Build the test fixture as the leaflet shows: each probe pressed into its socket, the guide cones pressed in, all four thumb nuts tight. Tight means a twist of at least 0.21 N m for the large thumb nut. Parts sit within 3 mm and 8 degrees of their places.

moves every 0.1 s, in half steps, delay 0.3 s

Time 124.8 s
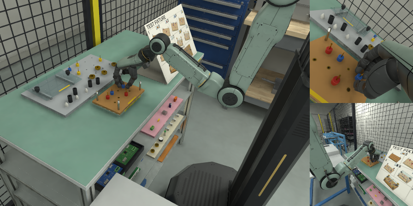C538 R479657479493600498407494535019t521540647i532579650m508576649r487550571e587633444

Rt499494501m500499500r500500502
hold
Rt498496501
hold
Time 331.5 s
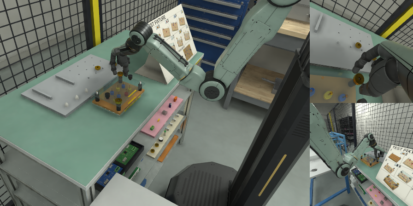C538 R473648490500600500442500581004t502540648i539572650m509554585r487549575e568629448

Rt508504500i495494498
Rt509504500i495495498
Rt511504499i494495498
Rt512504498i493495497
Rt513505498i492494497
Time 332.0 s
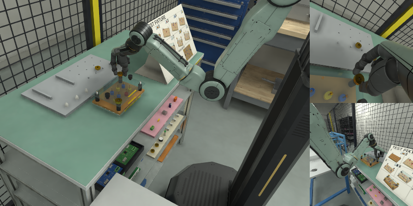C538 R473648490500600500442500581000t505542648i535570650m509554585r487549575e568629448

Rt512506498i492493497
Rt512508498i494492498
hold
Rt505499499i498501499
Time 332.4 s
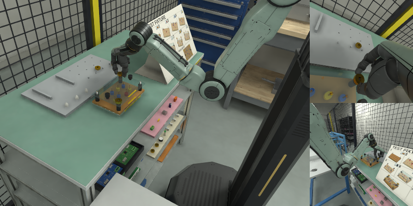C538 R473648490500600500442500581008t512537648i528575651m509554585r487549575e568629448

Rt502496499i499503499
Rt500495499i499503499
Rt494497500i505502500
Rt487502500i512498500
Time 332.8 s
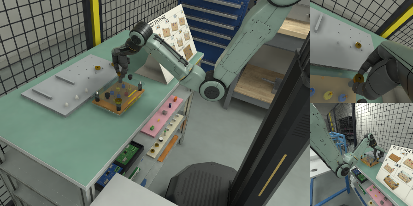C538 R473648490500600500442500581011t521535648i521577651m509554585r487549575e568629448

Rt482507500i516493500
Rt485509500i513491500
Rt494509500i505492500
Rt503510500i498491499
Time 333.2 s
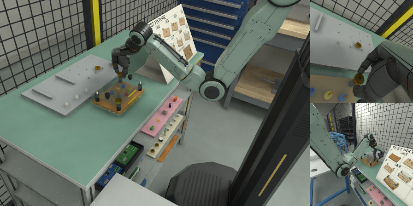C538 R473648490500600500442500581016t515532648i527580650m509554585r487549575e568629448

Rt508510500i494490498
Rt509506500i495493498
Rt508505500i495494498
Rt509504499i495494498
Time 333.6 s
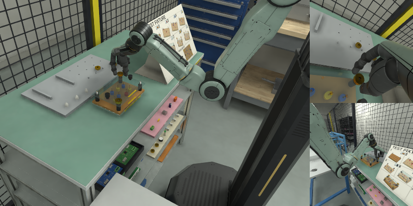C538 R473648490500600500442500581000t503542648i538570650m509554585r487549575e568629448

Rt510504498i494495497
Rt512503498i493495497
Rt512504498i492495497
Rt512506498i492494497
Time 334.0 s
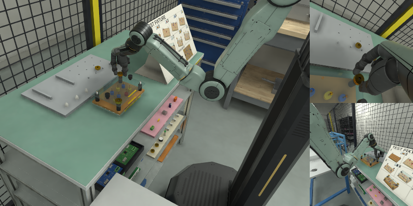C538 R473648490500600500442500581001t505542648i535570651m509554585r487549575e568629448

Rt512507498i493492497
Rt510508498
Rt505500500i497500500
Rt503497500i499502500
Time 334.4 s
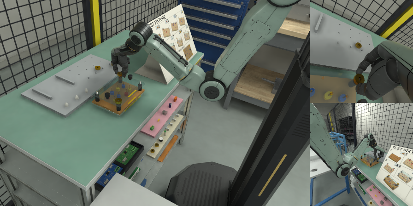C538 R473648490500600500442500581009t513537648i526576651m509554585r487549575e568629448

Rt502496500i499504500
Rt498497500i503502500
Rt490500500i510500500
Rt483505500i515495500
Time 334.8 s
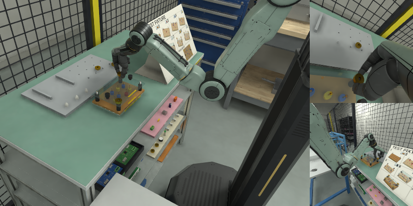C538 R473648490500600500442500581013t520534648i520578651m509554585r487549575e568629448

Rt483509500i515492500
Rt490509499i508491499
Rt500509499i501491498
Rt506510499i495491498
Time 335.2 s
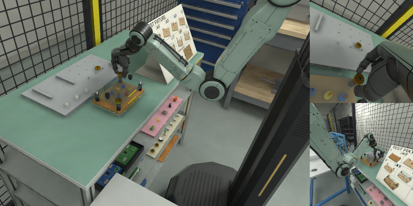C538 R473648490500600500442500581015t511533649i530579651m509554585r487549575e568629448

Rt508509499i494491498
Rt508505500i495494499
Rt509504500i495494498
Rt510504499i495495497
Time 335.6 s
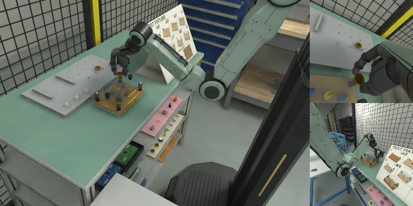C538 R473648490500600500442500581000t503543648i537569650m509554585r487549575e568629448

Rt511504498i493495497
Rt512505498i492495497
Rt513506498i492494497
Rt511507498i493492498
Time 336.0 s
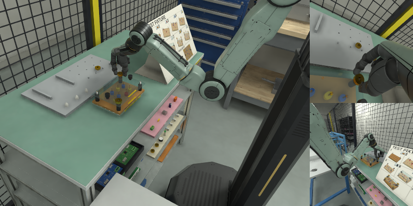C538 R473648490500600500442500581003t506541648i534571651m509554585r487549575e568629448

Rt510508498i495491498
hold
Rt503498499i499501499
Rt501495499i499504499
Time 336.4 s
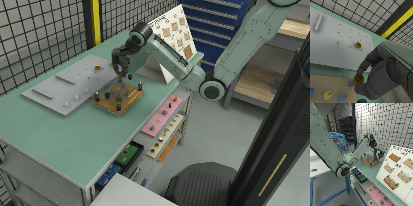C538 R473648490500600500442500581010t516536648i524576650m509554585r487549575e568629448

R500500498t499495500i500504500
Rt493498500i507502500
Rt486503500i514497500
Rt483508500i516492500
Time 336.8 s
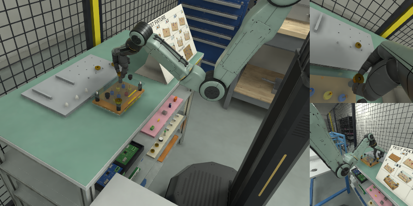C538 R473648490500600500442500581013t521534648i520578650m509554585r487549575e568629448

Rt487510500i511491500
Rt496509500i503492499
Rt504510499i497491498
Rt508509499i495491498
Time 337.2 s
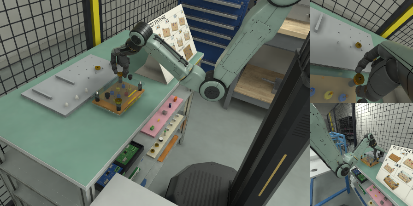C538 R473648490500600500442500581012t507534648i534577650m509554585r487549575e568629448

Rt508505500i495494499
Rt508504500
Rt509503500i495495498
Rt510503499i494495498
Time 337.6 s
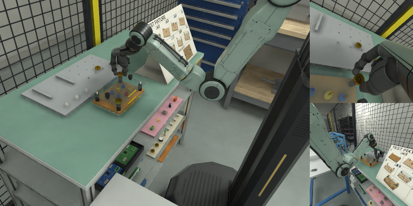C538 R473648490500600500442500581000t504544648i537568650m509554585r487549575e568629448

Rt511503498i493496497
Rt512504498i492495497
Rt512506498i493494497
Rt511507498i494492498
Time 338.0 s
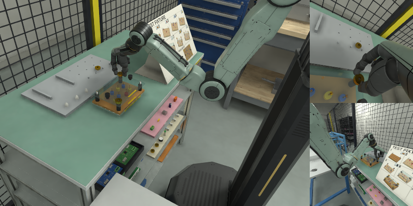C538 R473648490500600500442500581002t507541648i534571651m509554585r487549575e568629448

Rt509508498
Rt505499500i497500500
Rt503496499i499503499
Rt501495499i499504499
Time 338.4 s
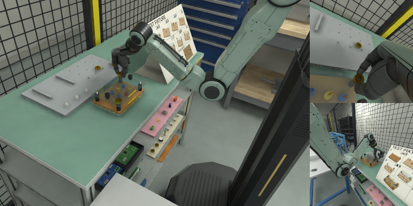C538 R473648490500600500442500581010t516536648i524576651m509554585r487549575e568629448

Rt496497500i504502500
R500500500t488501500i511499500
Rt483506500i516494500
Rt484509500i514491500
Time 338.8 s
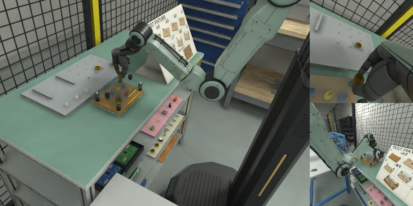C538 R473648490500600500442500581015t521533648i521579650m509554585r487549575e568629448

Rt492509500i506491499
Rt501509500i498491499
Rt507510499i494491498
Rt509506500
